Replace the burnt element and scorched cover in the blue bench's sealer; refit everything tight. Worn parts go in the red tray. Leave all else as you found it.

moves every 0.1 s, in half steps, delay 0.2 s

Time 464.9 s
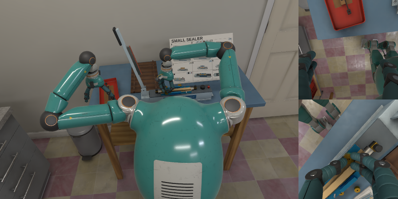C541 R510685474500600500427500568005t500490644i512512646m488511646e585625473 L421664441500600500599500488126t500575645i512426647m488426647e386642386

R500508500500568500500e499482492
R502508500500528500500t500508497i500492497m500492497
hold
Rt500509496i500491496m500491496
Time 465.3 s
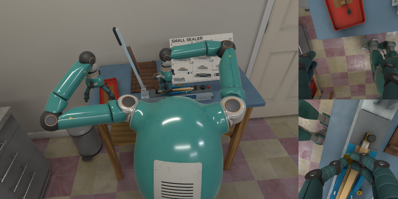C541 R510685474500600500461500592004t500490643i512511646m488511646e585622472 L421664441500600500599500488126t500575645i512426647m488426647e386641386

R500500500500500500500
Rt500511496i500490496m500490496
hold
hold
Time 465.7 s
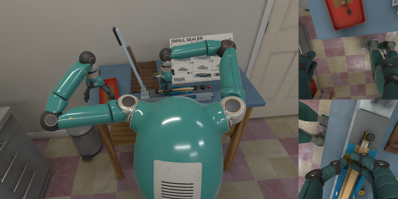C541 R510685474500600500462500593004t500490643i512511646m488511646e585622472 L421664441500600500599500488126t500575645i512426647m488426647e386641386

Rt500511494m500489495
Rt500507496i500492496m500492496
Rt500499500i500499499m500499499
Rt500492501i500506500m500506500
Rt500490502i500507501m500507501
Rt500489502i500507501m500507501
Rt500494501i500503500
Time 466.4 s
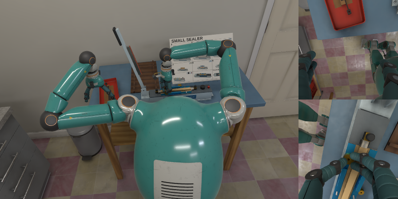C541 R510685474500600500463500593006t500489644i512512646m488512646e585622472 L421664441500600500599500488126t500575645i512426647m488426647e386641386

Rt500499500m500501500
Rt500501500
R502484502
R506462504
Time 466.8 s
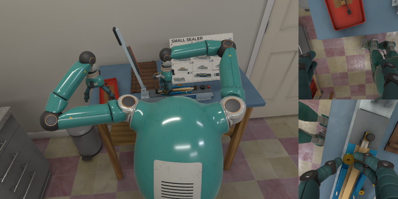C541 R510685474500600500463500593022t500479645i512518646m488519647e585622472 L421664441500600500599500488126t500575645i512426647m488426647e386641386

R521450515500482500500
R542448529500460500500t500497500i500503500m500503500
R569466549500436500500
R591484566502416500500e574528495
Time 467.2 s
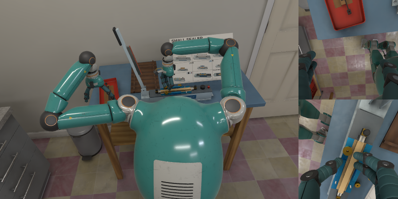C541 R513677476500600500454500589021t500480645i512518646m488519647e587620470 L421664441500600500599500488126t500575645i512426647m488426647e386641386

R599498573502406502500e578536493
R601500573502404502500e572538491
R593514566502412500500e562542492
R582530559502422500500e550542493
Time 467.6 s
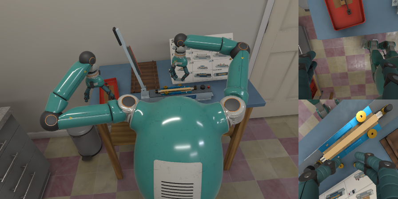C541 R530673488500600500416500554026t500477645i512521646m488521647e602625469 L421664441500600500599500488126t500575645i512426647m488426647e386641386

R557562540502444498500e540544495
R532588524502468498500e528546500
R513590509500486498500
R502574504500496500500
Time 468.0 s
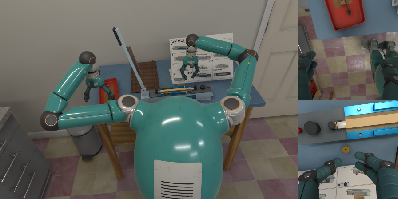C541 R547680500500600500400500502027t500477645i512521646m488521647e614635467 L421664441500600500599500488126t500575645i512426647m488426647e386642386

R498542500
R500516498
hold
R500500500
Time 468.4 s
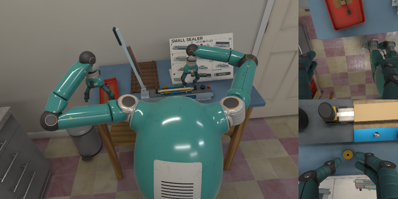C541 R549696501500600500400500495027t500477645i512521646m488521647e616643468 L421664441500600500599500488126t500575645i512426647m488426647e386641386

hold
R500512500
R504528498
R504530498
R502520500
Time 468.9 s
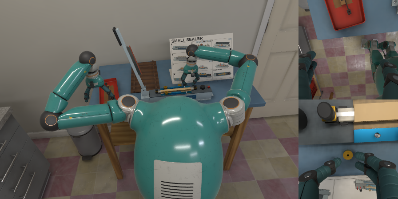C541 R549696501500600500400500495027t500477645i512521646m488521647e616643468 L421664441500600500599500488126t500575645i512426647m488426647e386641386

R500514500
R500514500
R500510500
hold
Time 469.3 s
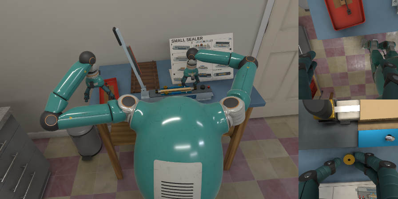C541 R549702501500600500400500495027t500477645i512521646m488521647e617646468 L421664441500600500599500488126t500575645i512426647m488426647e386641386

hold
Rt500505500i500496500m500495500
hold
Rt500505500i500496500m500495500
Rt500505500i500496500m500495500
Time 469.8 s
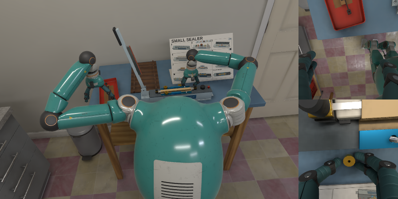C541 R549703501500600500400500495025t500478645i512520646m488521647e617646468 L421664441500600500599500488126t500575645i512426647m488426647e386641386

Rt500502500i500495500
Rt500502499i500499499m500498499
Rt500505498i500497499m500496498
Rt500509496i500495498m500494497
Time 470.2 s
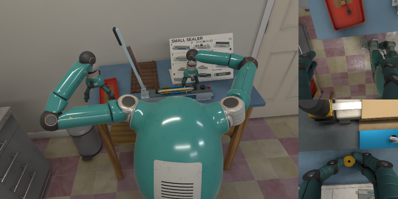C541 R549703501500600500400500495016t500482646i512517647m488516647e617646468 L421664441500600500599500488126t500575645i512426647m488426647e386641386

hold
Ri500494498m500493498
hold
hold
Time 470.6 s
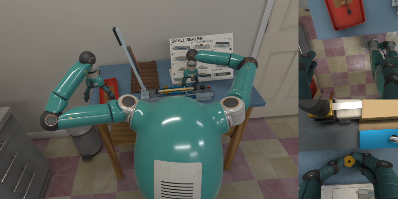C541 R549703501500600500400500495015t500484645i512516646m488515646e617646468 L421664441500600500599500488126t500575645i512426647m488426647e386641386

R500484500
R498464498
R493438492500502500500e492464497
R485418481e490452495
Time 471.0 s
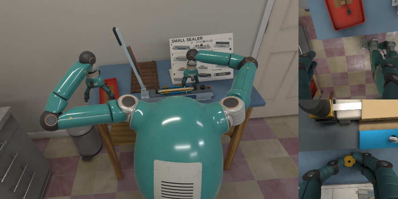C541 R549702501500600500400500495014t500484645i512516646m488515647e617646468 L421664441500600500599500488126t500575645i512426647m488426647e386641386

R472414464498506500500
R458424449496510500500
R459444451496510500500
R469466462498508500500
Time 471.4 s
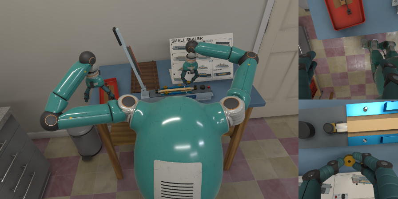C541 R546686497500600499400500498014t500484645i512516646m488515647e615637468 L421664441500600500599500488126t500575645i512426647m488426647e386642386

R485484479
R495494492498502500500
hold
R500500502
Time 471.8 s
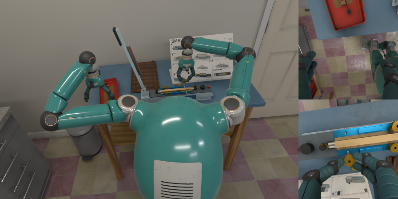C541 R539678488500600498400500503014t500484645i512516646m488515647e611632468 L421664441500600500599500488126t500575645i512426647m488426647e386641386

hold
R502506500
R502508500
R502510500
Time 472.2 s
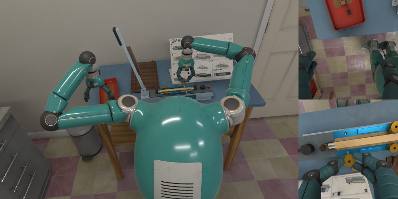C541 R539677488500600498400500504014t500484645i512516646m488515647e610632468 L421664441500600500599500488126t500575645i512426647m488426647e386642386

R500510498500500502500
R500510498
R502510500
R502510500
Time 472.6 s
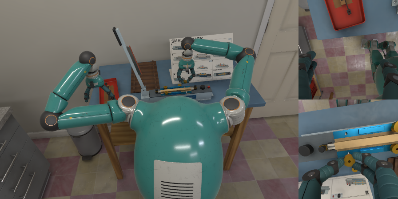C541 R539679488500600498400500504014t500484645i512516646m488515647e611633468 L421664441500600500599500488126t500575645i512426647m488426647e386642386

R500510500
R500510500
R500510500
R500510500
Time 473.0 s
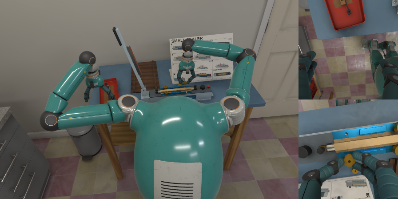C541 R540682488499600498400499504014t500484645i512516646m488515647e612635468 L421664441500600500599500488126t500575645i512426647m488426647e386642386

R500510500
R500510500
R500510500
R500510500
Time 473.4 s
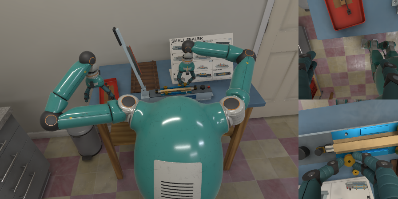C541 R540684488499600498400499504014t500484645i512516646m488515647e612636469 L421664441500600500599500488126t500575645i512426647m488426647e386642386

R500508500
R500504500
R500500500
hold
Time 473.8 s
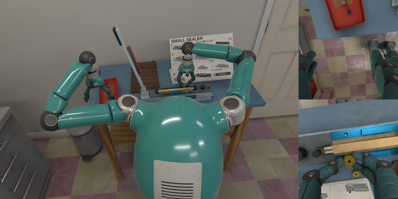C541 R540686488499600497400499504014t500484645i512516646m488515647e612637469 L421664441500600500599500488126t500575645i512426647m488426647e386642386

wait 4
R500500500498516500500
R500502500498534500500
R500502500500552498500
R500500498500562498500
R500500500500542500500
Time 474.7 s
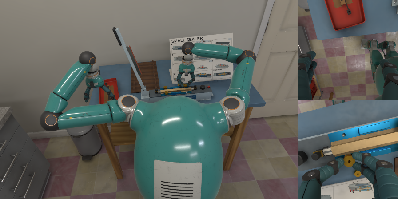C541 R540686488498600497401499516014t500484645i512516646m488515647e612637469 L421664441500600500599500488126t500575645i512426647m488426647e386642386

R500502500500516500500
hold
Rt500507498
R500498500t500505499i500495498m500495498
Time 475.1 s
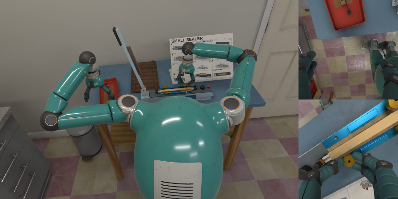C541 R540686488498600498410499544014t500484645i512516646m488515647e613635468 L421664441500600500599500488126t500575645i512426647m488426647e386642386

R500488500500500498500t500502499i500498499m500498499
R498480500502492496500t500499500i500501500m500501500
R498482500504452498500t500498500i500502500m500502500e492490501
R500492500504410500500t500497500i500503500m500504500e494506504
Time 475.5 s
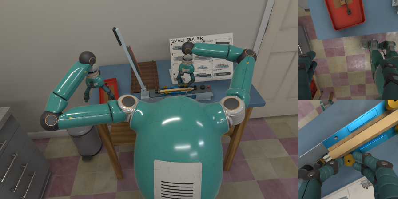C541 R540685488499600498410500544015t500483645i512516646m488515647e612635468 L421664441500600500599500488126t500575645i512426647m488426647e386642386

R500500502502392502500t500497500i500503500m500504500e500518506
R500502502500388502500m500503500
R500500502500386502500t500498500
R498500502502386502500m500500501e496518506
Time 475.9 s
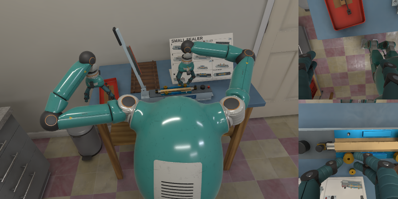C541 R539683488500600500402500481021t500481645i512519646m488519646e611636469 L421664441500600500599500488126t500575645i512426647m488426647e386641386

R498500500502386500500t500503500i500498500m500497500
R498500500502386500500t500502501m500498500e494514506
R498500500500388502500t500502500m500497499e498496500
R500502500500386502500m500499500e500492498
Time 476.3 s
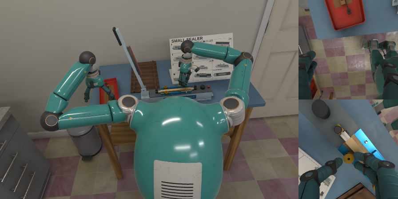C541 R539683488500600500450500414020t500481645i512519646m488518647e610640471 L421664441500600500599500488126t500575645i512426647m488426647e386642386

R500500500502386502500
R498500500502388502500e496504502
R498500500502386502500e498490498
R498500500502394502500t500501501i500499501m500499500
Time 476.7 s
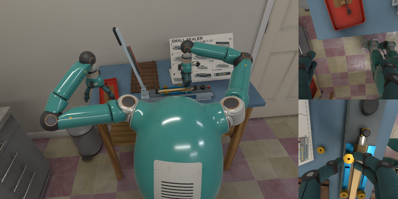C541 R539683488500600499531499405018t500482645i512517646m488517647e610641471 L421664441500600500599500488126t500575645i512426647m488426647e386641386

R500508500500432500500t500502500i500499500m500497499
R500516500t500502500i500498500m500496500
R500512500m500498500
Rt500505498i500496499m500496499
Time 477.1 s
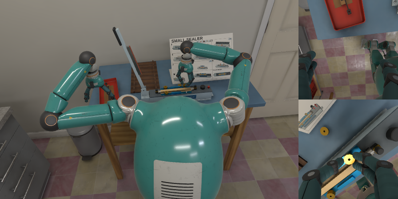C541 R539684488501600499580499440016t500483645i512517646m488516646e610641471 L421664441500600500599500488126t500575645i512426647m488426647e386641386

hold
R500504500500508500500
R500504500500550500500
R500504500500596500500e506484494
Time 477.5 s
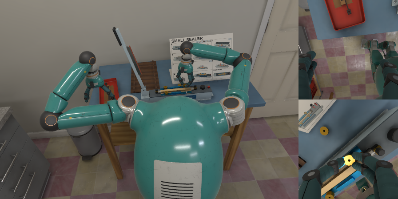C541 R539684488501600500580499440014t500484645i512516646m488515647e610642471 L421664441500600500599500488126t500575645i512426647m488426647e386641386

R500504500498616498500
R502504500498620498500e505478492
R502504500498622500500
R500504500498622500500
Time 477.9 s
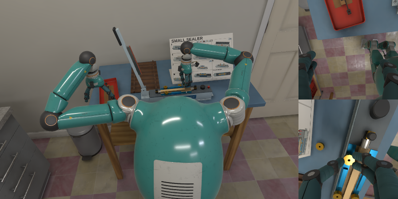C541 R539684488500600500536500407014t500484645i512516646m488515647e610639470 L421664441500600500599500488126t500575645i512426647m488426647e386641386

R500504500498624498500e502482494
R500504500498624498500
R500504500498622498500e501478492
R500504498498622498500
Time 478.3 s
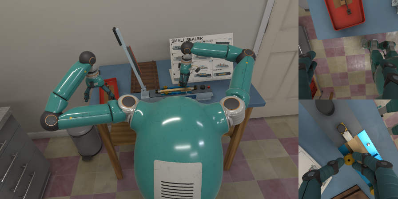C541 R539685488500600500440500420014t500484645i512516646m488515646e611635469 L421664441500600500599500488126t500575645i512426647m488426647e386642386

R500502498498622498500
R500504500498622500500e499476490
R500504500500622500500
R500502500500622498500
